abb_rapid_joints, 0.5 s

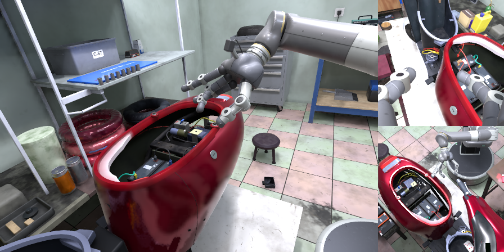R joints -25 51 -105 97 63 120 -39, 656 -239 441, 79 18 -59, 25 -97 4, 73, tips 0 -57 176, 30 123 158, 0 39 178, -30 123 158. Torso joints 483. Camera 805 242 666, -16 -87 -47, -97 23 -11
MoveAbsJ [-24.6,50.8,-105.2,96.6,62.8,119.5,-39.2], vmax, fine, tool0;
g_MoveTo 72.6;
Set_thumb [0.0,-56.9,176.3];
Set_index [30.3,123.4,158.3];
Set_middle [0.0,39.0,178.2];
Set_ring [-30.3,123.4,158.3];
Set_torso [483.2];

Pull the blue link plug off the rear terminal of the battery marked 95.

MoveAbsJ [-6.3,58.4,-99.0,77.2,63.4,118.0,-30.0], vmax, fine, tool0;
g_MoveTo 38.9;
Set_thumb [0.0,-36.3,176.4];
Set_index [30.3,125.0,157.1];
Set_middle [0.0,23.5,178.2];
Set_ring [-30.3,125.0,157.1];
Set_torso [482.4];
